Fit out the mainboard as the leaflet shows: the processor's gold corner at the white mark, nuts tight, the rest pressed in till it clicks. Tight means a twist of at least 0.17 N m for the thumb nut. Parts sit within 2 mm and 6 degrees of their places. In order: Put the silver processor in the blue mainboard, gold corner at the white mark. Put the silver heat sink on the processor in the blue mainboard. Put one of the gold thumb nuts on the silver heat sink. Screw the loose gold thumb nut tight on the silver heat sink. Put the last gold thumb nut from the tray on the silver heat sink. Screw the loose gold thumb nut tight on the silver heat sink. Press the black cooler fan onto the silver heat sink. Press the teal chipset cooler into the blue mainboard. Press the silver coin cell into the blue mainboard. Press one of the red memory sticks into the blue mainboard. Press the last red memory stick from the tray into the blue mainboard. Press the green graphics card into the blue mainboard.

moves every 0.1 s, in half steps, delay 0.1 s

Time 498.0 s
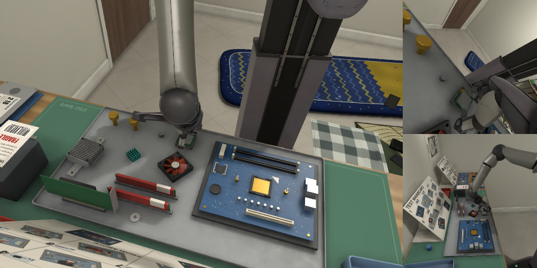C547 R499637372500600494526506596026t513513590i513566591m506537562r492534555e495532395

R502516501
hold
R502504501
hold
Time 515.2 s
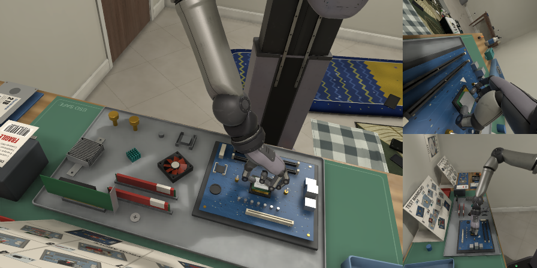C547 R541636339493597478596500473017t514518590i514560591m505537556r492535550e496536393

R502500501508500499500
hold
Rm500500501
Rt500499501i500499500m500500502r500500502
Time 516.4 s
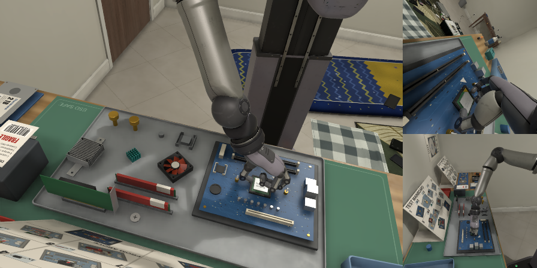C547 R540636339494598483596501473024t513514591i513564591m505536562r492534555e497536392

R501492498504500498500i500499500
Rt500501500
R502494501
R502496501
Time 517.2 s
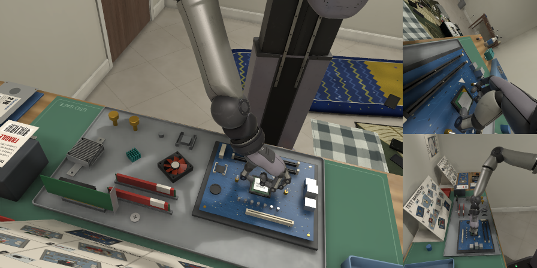C547 R541635339495599485596501473023t513515591i513565592m505536562r492534555e498535392

R502456501
R502460501
R502472501
hold
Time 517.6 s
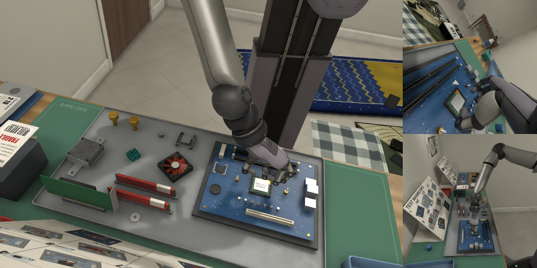C547 R541629339495599485596501473023t513515591i513565592m505536562r492534555e497530393

hold
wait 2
Rt500498503i500502504m500500504
Rt501492510i501510511m499504519
Rt501483513i503519512m499523536
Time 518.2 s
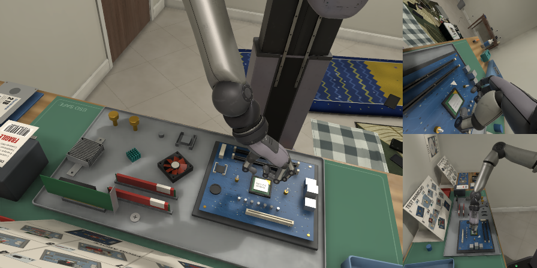C547 R540628339495599485596501473024t513515591i513565593m505536563r492534555e498529393

Rt500478510i504520508m500544538
Rt501483504i504511503m501545524
Rt499491500i502505500m501529509
Rt499496499i503502500m501517500
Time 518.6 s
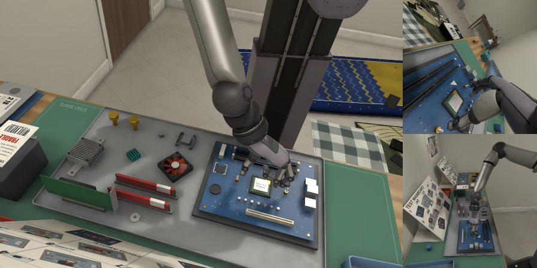C547 R540628339495599485596501473074t514493604i517588605m505573605r492534555e498529393

hold
R500498503t499504501i502494501m500497499
R495494503499506502500t499511501i501489501m500491500
R486488504496516502500t500503501i500499500m500499500
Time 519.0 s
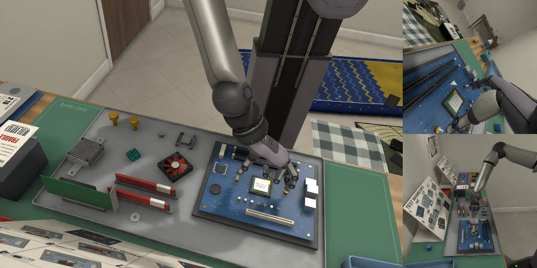C547 R540628339495599485596501473081t513490604i519587605m505587605r492534555e498529393

R477482507493526502500t500508502i500498500m500498500r500500498
R467482510490536503500t500503500i500500499m500496500r500500501
R459484511489542504500t500503500m500496500r500500501
R454488512489546504500t500500499i500498499m500496500r500500501
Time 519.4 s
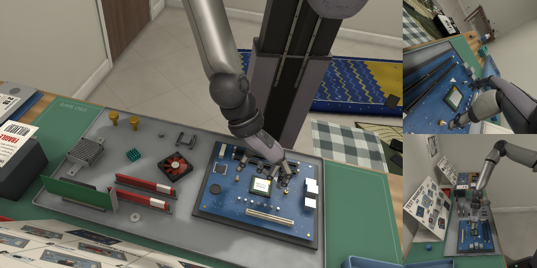C547 R537626340492598483592501461070t513499606i520581606m505581605r492534554e495527397

R452490513489548504500t500500499i500498500
R452494513488548506500t499500500i500499500
R452494513486548504500t500506501i500496501m500496500r500500498
R452496513486548504500t500501500i501500500m500499500r500501500e470514545
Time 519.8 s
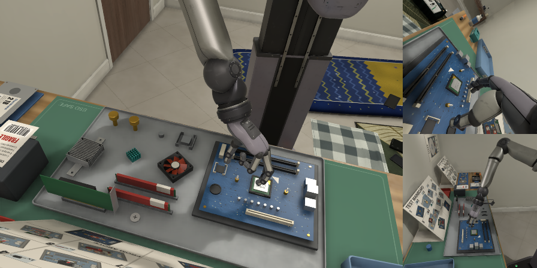C547 R529624341485597479579499438066t513500605i520578606m505578605r492534555e491525404

R453496511486548504500t500505500i500498500m500497500r500500499e468520546
R453496511486548504500t500509500i500496500m500496500r500500498e471526543
R453496511486548504500t500498499i500501500m500502500r500500501
R452496513485548503500
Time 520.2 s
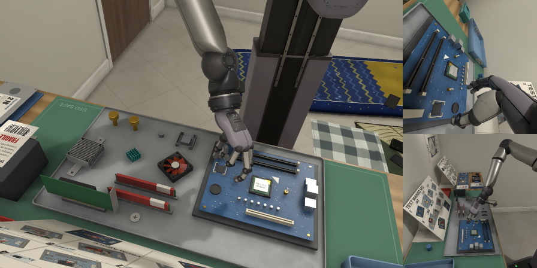C547 R520624343477595477559495419057t513505605i520576606m505574605r492534554e486528411

R450498511485548503500r500500502
R450498511485548503500
R451498510485548503500t500499500
R453498511483548502500
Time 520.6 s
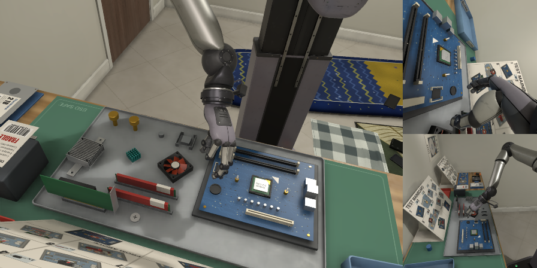C547 R511623345469592477535488407064t513501604i520578606m505577605r492534556e482533418

R450498511483548502500e486540530
R450498511483548502500e488540528
R449498510483548499500e491534521
R449498510483546499500
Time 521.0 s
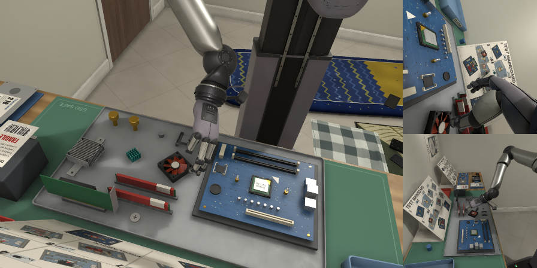C547 R503623347462590478508480402064t513501604i520578606m505577605r492534556e480539423

R449498510484546498500
R449500510484546498500
R449498510484548495500
R449498510482548494500
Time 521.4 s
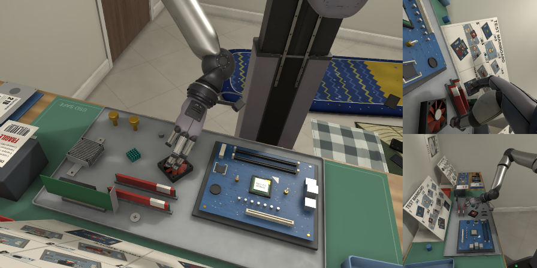C547 R494623349458588481482471406064t513501604i520578606m505577605r492534556e479542424

R449498510483548492500
R449498510483546492500
R449500510485546490500
R449500510486546489500
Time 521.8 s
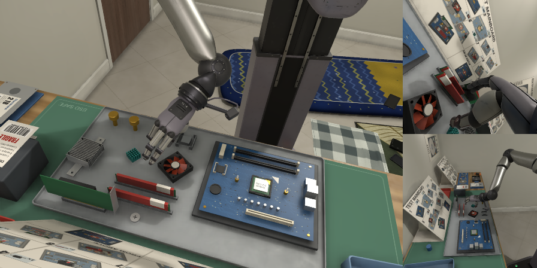C547 R485623350457589484456464418064t513501604i520578606m505577605r492534556e479543423

R449498510486546489500
R447498509487546487500
R449498510488546486500
R449500510487546484500
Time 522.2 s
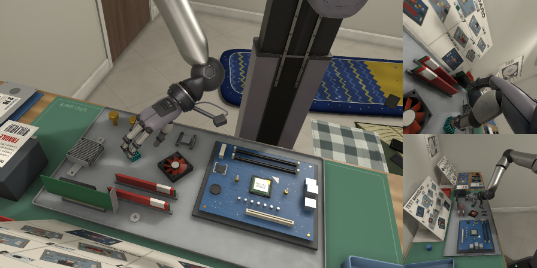C547 R476623352459590488434461436064t513501604i520578606m505577605r492534556e480543422

R449500510488546483500
R449500510488546483500
R450500509491546483500
R450500509492546481500
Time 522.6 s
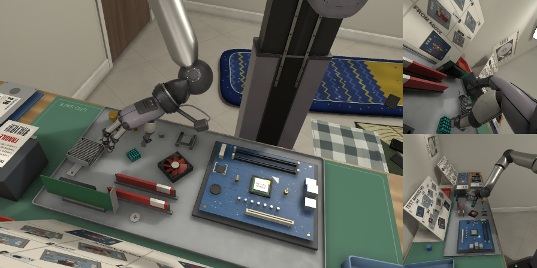C547 R467624354465593491416465458064t513501604i520578606m505578605r492534556e480543422

R451500510493546479500
R451500510493546479500
R451500510493544479500
R451500510493544479500
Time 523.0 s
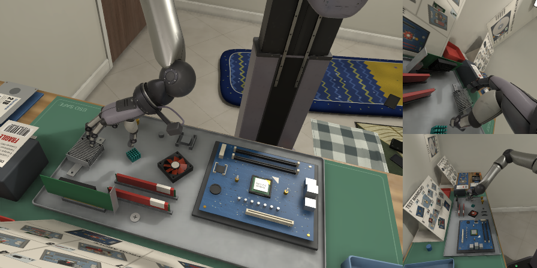C547 R459624356474597495405474484064t513501604i520578606m505578605r492534556e480543422

R451502510496544479500
R451502510497544478500
R453502508499544479500
R455504508499542479500
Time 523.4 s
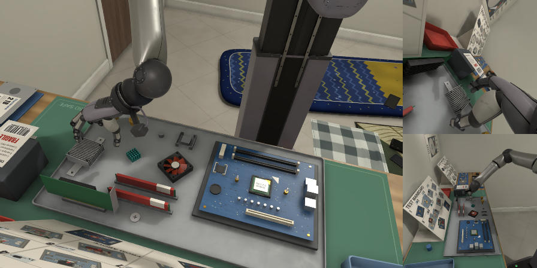C547 R451625357486599498401486509064t513501604i520578606m505578605r492534556e480542419

R462504506499536482500
R468506505501530483500
R478510503502522488500
R485514503501514493500
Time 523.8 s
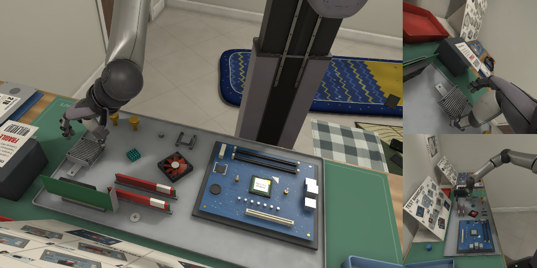C547 R444626359497600499405497530064t513501604i520578606m505578605r492534556e482542415

R493512502
R499506502
R502500501500502500500
hold
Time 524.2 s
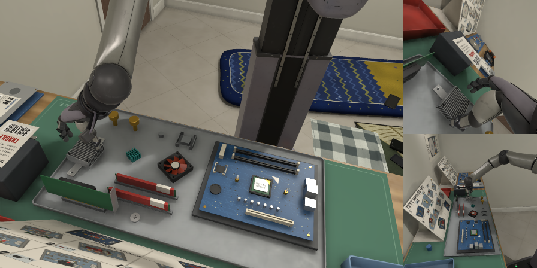C547 R442628359500600500407500536064t513501604i520578606m505578605r492534556e483543412

hold
hold
R502508501
R502518501
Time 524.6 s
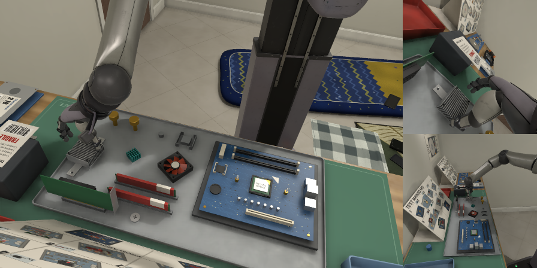C547 R442628359500600500407500537064t513501604i520578606m505578605r492534556e483543412

R503528500
R503532500
R503528500
R502522501
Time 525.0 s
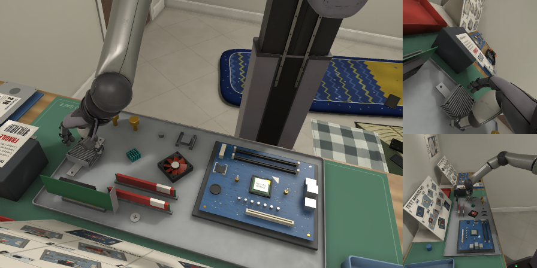C547 R442633359500600500407500537064t513501604i520578606m505578605r492534556e484544409

R502514501
hold
R502502501
hold
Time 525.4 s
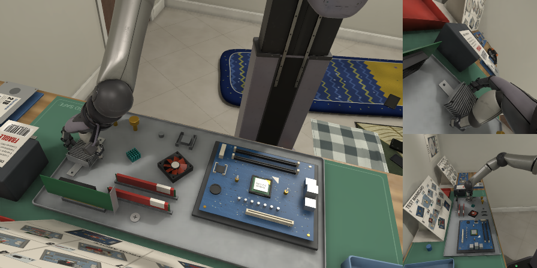C547 R442636359500600500407500537064t513501604i520578606m505578605r492534556e485546407

Rt500505500i500498500m500496500
Ri500490500m500495500
Rt500505500m500495500
Rt500505500i500497500m500495500
Rt500501500i500504500m500495500
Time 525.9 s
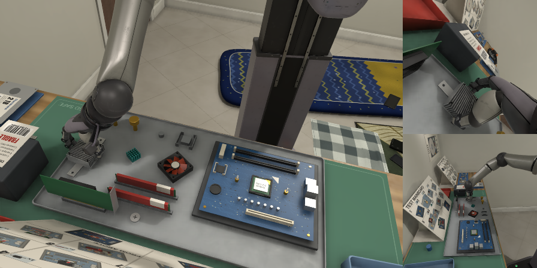C547 R442636359500600500407500537056t513504604i520572606m505573605r492534556e485546407

R503496500t500507500i499499499m500498499r500500499
R503492500t501514500i499495500m500495499r500500497
R502484501t501520499i499491500m500492499
R502476501t501518499m500491499
R502470501i500491499m500490498r500500498
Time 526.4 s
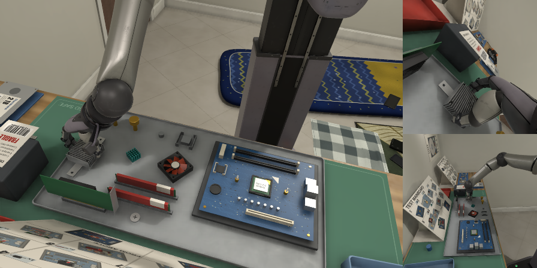C547 R442635359500600500407500537054t513507605i520573606m505573605r492534553e485546408

R502468501t500517498r500500498
R503476502r500500498
hold
Rt501518498i499492500r500500498
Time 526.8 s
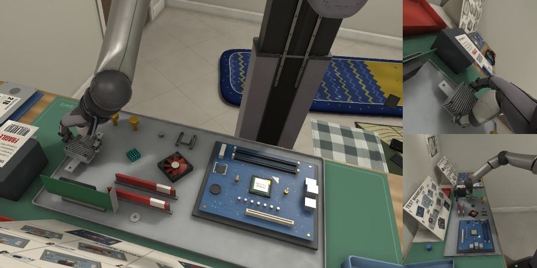C547 R442631359500600500407500537053t513506605i520572605m506572605r492534551e484544410

hold
hold
R515484497500494500500r500501498
R532474495500486500500
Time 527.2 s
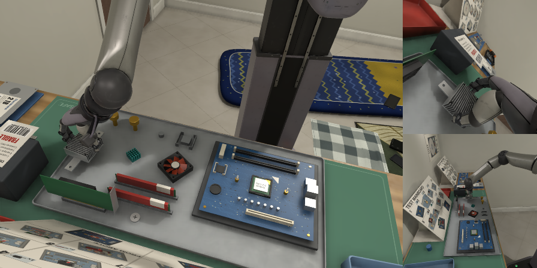C547 R442630359500600500407500537053t513506605i520572605m506572605r492534549e484544410

R556460491500474500500
R573456489500464500500
R586454484500458500500m499491499r500501499e482496552
R596458482500454500500e485504544
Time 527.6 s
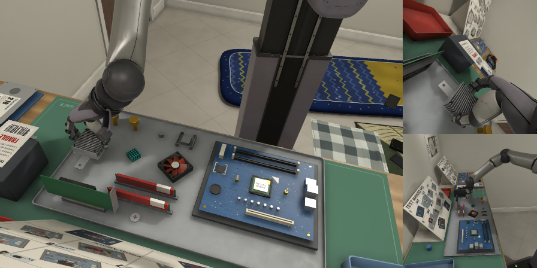C547 R449626357500600500403500526053t513506605i520572605m506572605r492535548e482541416

R599468481500452500500
R602480481501452498500
R602488481501452498500
R602494481501452498500
